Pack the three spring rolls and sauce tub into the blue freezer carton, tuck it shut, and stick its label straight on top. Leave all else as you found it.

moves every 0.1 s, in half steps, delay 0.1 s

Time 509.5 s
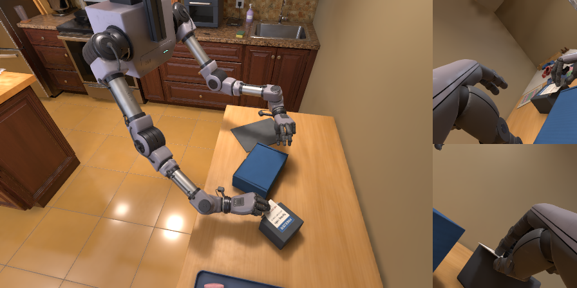C545 R544695358583556495556417496002t515537624i521553626m505554625r489540566l473537559e435643396 L570673425506571430494571571091t515507625i525400625m505400625r489460566l473462559e497645512

Rt501515495i499490496r500500497l500500498
Rt501513495i499489496r500500497l500500498
Rr500500497l500500498
R498504501r500500497l500500498
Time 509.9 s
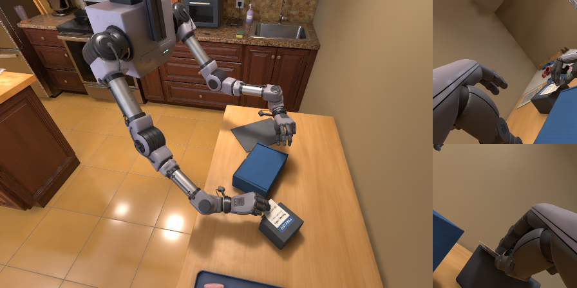C545 R544694358583555495555417496000t515540623i521553626m505553625r489540561l473537556e435643396 L570673425506571430494571571091t515507625i525400625m505400625r489460566l473462559e497645512

R498496501
R498484501t502513495r500501497l500501498
R498476501
R496472501m500497498l500501498
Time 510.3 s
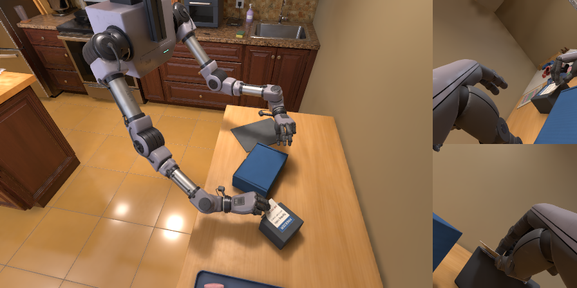C545 R544693358583556495556417496000t515540623i521552626m505550624r488541558l473538553e433645397 L570673425506571430494571571091t515507625i525400625m505400625r489460566l473462559e497645512

R498458501504500499500t501510496i499492496m500498499r500501499
R500442500507498496500t501507497i499493497m500499499l500501499
R500428500509496493500t501507498m500498499r500501499l500501499
R501426504510494493500m500497499l500501499
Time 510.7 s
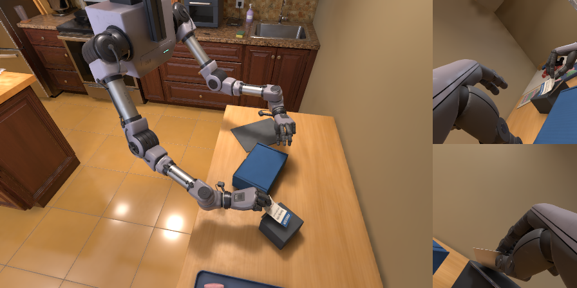C545 R544684358583555497555417494000t515540623i521551625m505552624r488542556l473539551e427650399 L570673425506571430494571571091t515507625i525400625m505400625r489460566l473462559e497645512

R501426516512494492500r500501500
R500436535515494494500t502509497m500496498l500501500
R498458567516494491500
R499482592516492491500t502510497i499492497
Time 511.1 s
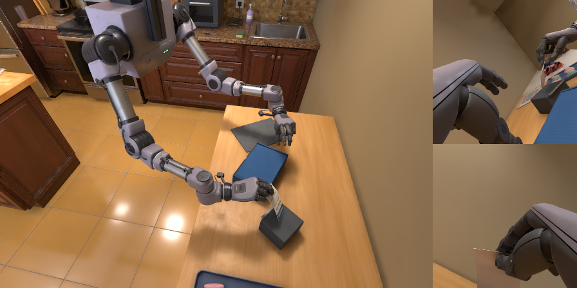C545 R544669362586551504552415489000t515540623i521551625m505552624r488543556l472540551e422652401 L570673425506571430494571571091t515507625i525400625m505400625r489460566l473462559e497645512

R499500606516492491500m500495498
R500504608516492491500t502511496
R500506608516492491500i499491496
R499508604514492492500t502512496i499490496
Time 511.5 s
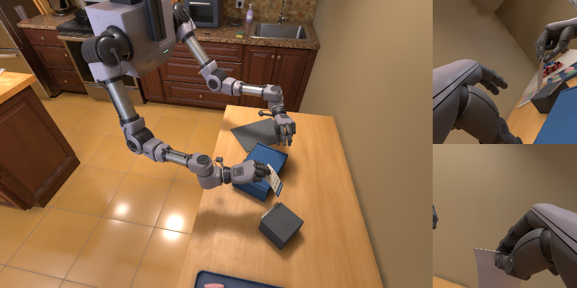C545 R544667383588545515547414482000t515540623i521551625m505551624r488543556l472540551e418659415 L570673425506571430494571571091t515507625i525400625m505400625r489460566l473462559e497645512

R500508602514492492500
R499508598514494492500m500494497
R500506579511494495500t502513495
R499504554507496496500i499490496
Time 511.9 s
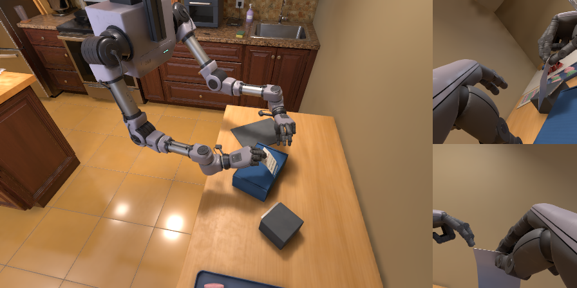C545 R544668404590538523543413475000t515540624i521551625m505551624r488543556l472540551e417663430 L570673425506571430494571571091t515507625i525400625m505400625r489460566l473462559e497645512

R501500527
R501500510
hold
hold
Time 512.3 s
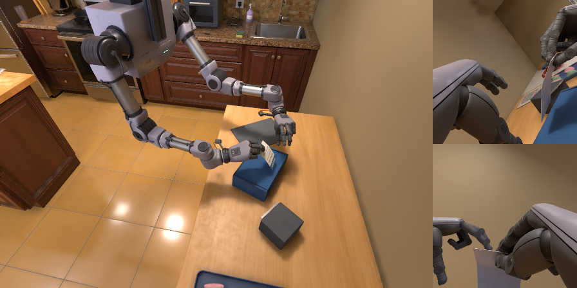C545 R544669412590535526542413473000t515541624i521551625m505551624r488543556l472540551e417663435 L570673425506571430494571571091t515507625i525400625m505400625r489460566l473462559e497645512

R503504497504506505500
R505508496505514509500
R508510498505518509500
R508512498505518509500
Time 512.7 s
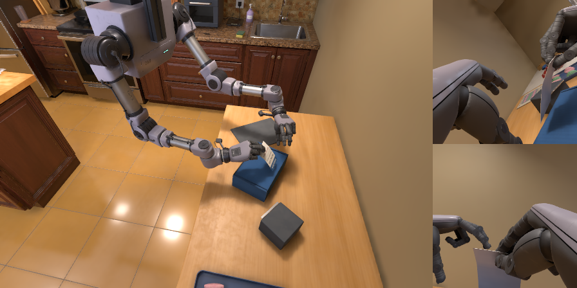C545 R544670411590538523543415470000t515541624i521551625m505551624r488543556l472540551e417663438 L570673425506571430494571571091t515507625i525400625m505400625r489460566l473462559e497645512

R505516496504512505500
R499520498501506504500
R494522502501502502500
R491522507
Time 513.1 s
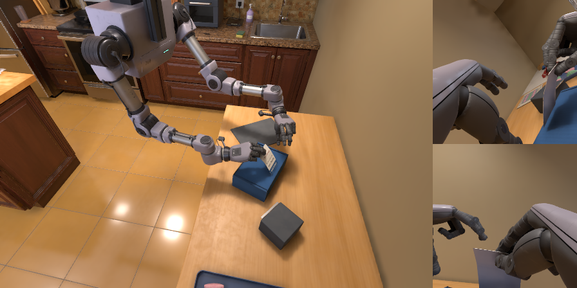C545 R545673410590541516544418464000t515541624i521551625m505551624r488543556l472540551e418663443 L570673425506571430494571571091t515507625i525400625m505400625r489460566l473462559e497645512

R488520508
R488520508
R490520507
R491520507 L499500496
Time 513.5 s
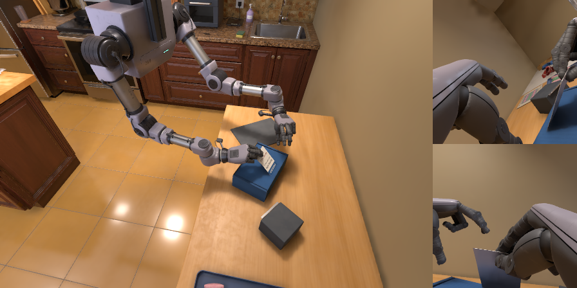C545 R543677412590541515544418463000t515541624i521551625m505551624r488543556l472540551e415664442 L570673425506571430494571571091t515507625i525400625m505400625r489460566l473462559e497645512

R493522504 L493502483
R493524504 L484504465
R491522505 L475504449
R489520505 L471504442
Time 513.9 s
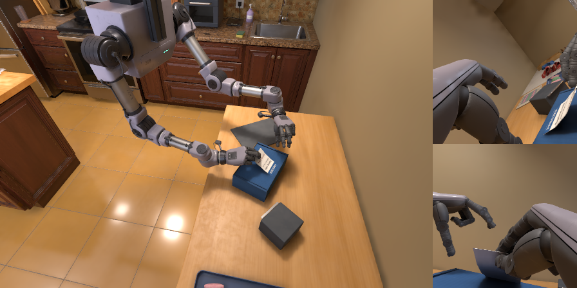C545 R541682413590541515544418463000t515541624i521551625m505551624r488543556l472540551e414664441 L569674422506571430494571571091t515507625i525400625m505400625r489460566l473462559e497645510

R487520506500500500500 L470506440
R489518505 L470508440
R493510504 L473508443500498500500
L475510449
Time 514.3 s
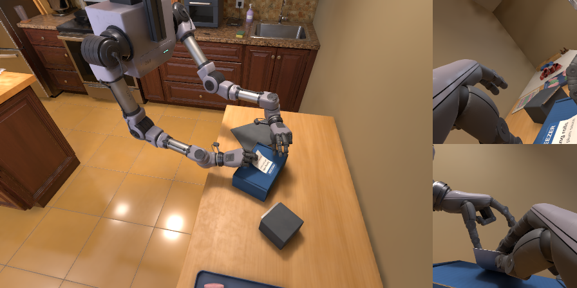C545 R539686414590541515544418463000t515541624i521551625m505551624r488543556l472540551e412664440 L563675409506571430494571570091t515507625i525400625m505400625r489460566l473462559e494642502

L481512464
L486518479
Ri499489495m500495498 L491522490
L492524494
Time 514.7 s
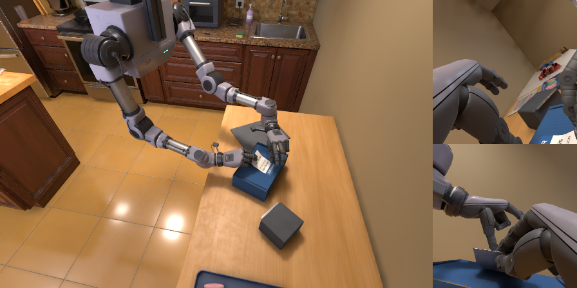C545 R539686414590541515544418464000t515541624i521551625m505551624r488543556l472540551e412664440 L559678401507571430493571570091t515507625i525400625m505400625r489460566l473462559e492640497

L495522497
L496522499
L498516499
R500502500
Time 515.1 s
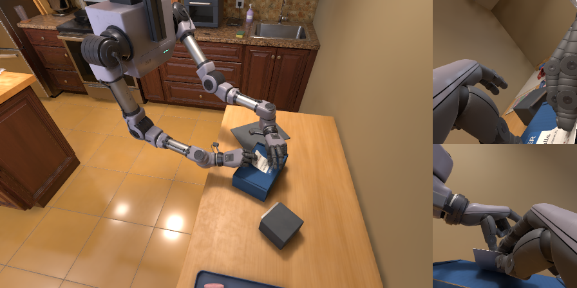C545 R539686414590541515544418464000t515540624i521551625m505551625r488543556l472540551e412664440 L558681400507571430493571570090t516505625i525400625m505400625r489460566l473462559e494639496

Lt498503499
Lt498504498
R498500501
Lt498505498
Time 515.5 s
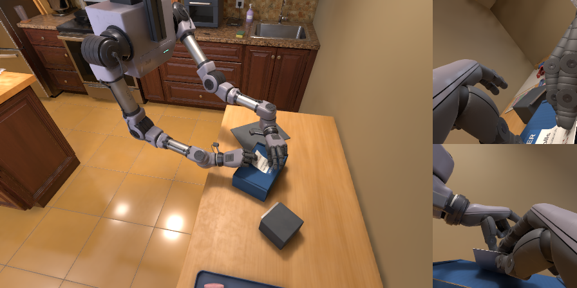C545 R539686414590541515544418464000t515540624i521551625m505551625r488543556l472540551e412664440 L558682400507572431493570571088t516503625i525400625m505400625r489460566l473462559e494639496

Rt500501500i500503501m500504500
Rt500501500 Lt498506499
Rt500500499i500503501
Rt500499500i500503501m500504500 Lt498506499
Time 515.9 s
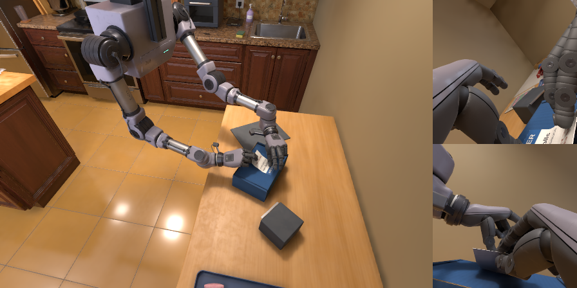C545 R539686414590541515544418464000t515541624i521553626m505554625r488543556l472540551e412664440 L558682400507572431493570571089t516504624i525400625m505400625r489460566l473462559e494639496

Ri500503501m500504500 L494510502t498507499
Ri500503500m500504500
Rt500501500i500503500m500504500
Rt500501500i500503501 Lt498508497
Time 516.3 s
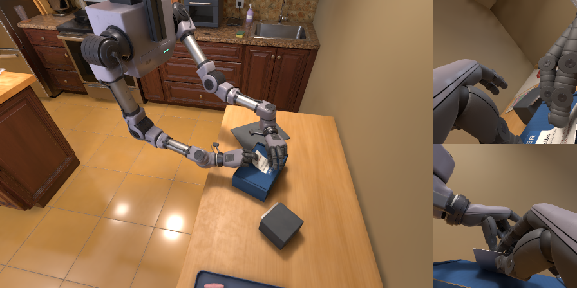C545 R539686414590541515544418464003t515540624i521556627m505559625r488543556l472540551e412664440 L558682400507571430493570571089t515504625i525400625m505400625r489460566l473462559e494639496

Ri500503500
Ri500503500
Ri500503500 Lt498508498
Ri500503500m500500501 Lt498508498
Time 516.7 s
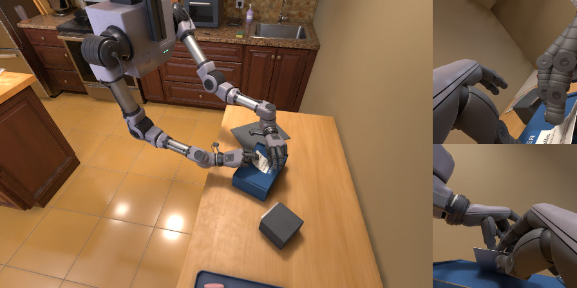C545 R539686414590541515544418464005t515540624i522560627m505561625r488543556l472540551e412664440 L558682400507571430493570571090t515505624i525400625m505400625r489460566l473462559e494639496

Ri500502500 Lt498509498
hold
Ri500499500
R499502502i500499499
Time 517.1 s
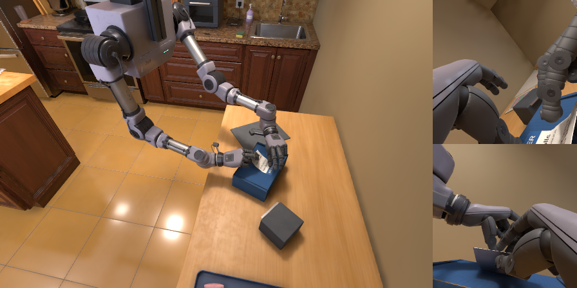C545 R539686414590541515544418464007t515540624i522563627m505561626r488543556l472540551e412664440 L558682400507571430493570571090t515505625i525400625m505400625r489460566l473462559e494639496

Lt498510497
Ri500499500
Ri500499500
hold
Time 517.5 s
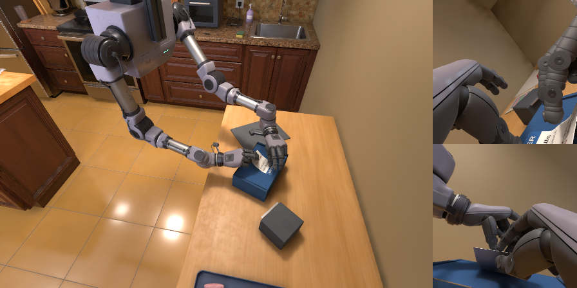C545 R539686414590541515544418464006t515541624i522561627m505561626r488543556l472540551e412664440 L558682400507571430493570571090t515505625i525400625m505400625r489460566l473462559e494639496

Lt498510496
R495502504
R493502506
R493502506 Lt498510497
R493500504 Lt498509498
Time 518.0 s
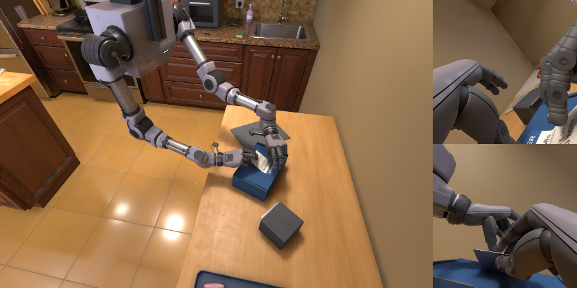C545 R538687415590541515544418464006t514540624i522560626m505561626r488543556l472540551e411664440 L558682400507571430493570571091t515506624i525400625m505400625r489460566l473462559e494639496

R491500505
R491500507 Lt497510497
R490500507 Lt497510497
R489500505
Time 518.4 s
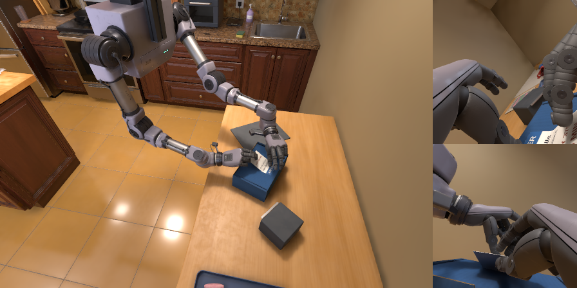C545 R538687415590541515544418464007t513539624i522560626m505561626r488543556l472540551e410665441 L558682400507571430493570571091t515506624i525400625m505400625r489460566l473462559e494639496

R489500505
R491500505
R491500505 Lt498509497
R491500505 Lt498508497
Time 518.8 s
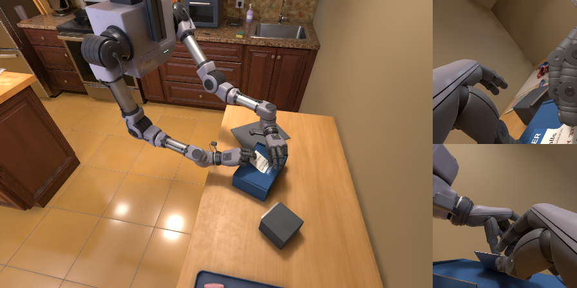C545 R536686416590541515544418463007t513539624i522560626m505561626r488543556l472540551e409665442 L558682400507571430493570571092t515507624i525400625m505400625r489460566l473462559e494639496

R491500505i500501500m500501500
R495502504i500503500m500502500 Lt499508498
Ri500503500m500502500 Lt499507499
Ri500503500m500502500 Lt499506499
